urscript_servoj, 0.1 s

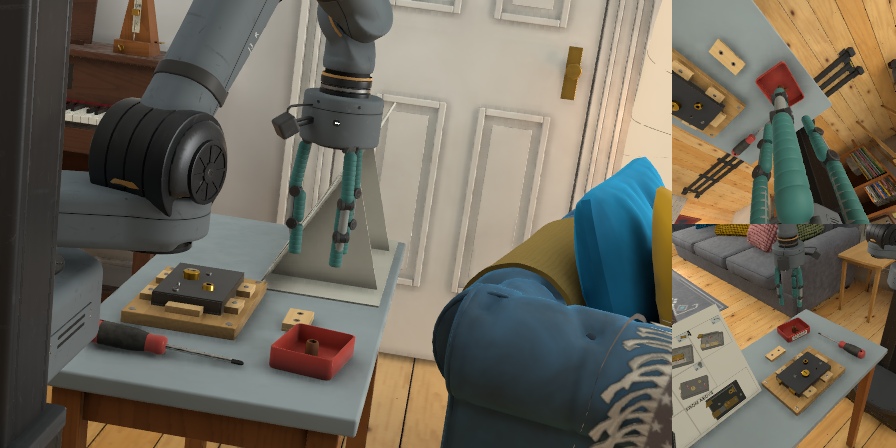R joints 68 -48 29 94 -19 68 -38, 480 -274 157, -1 0 -100, 0 -100 0, 60. Torso joints 676. Camera -883 -416 529, 97 9 -24, 13 -98 12
servoj([1.1832, -0.8407, 0.5047, 1.6332, -0.3236, 1.1864, -0.6672])
rq_move(135)
set_torso([0.676])

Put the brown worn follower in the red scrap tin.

halt
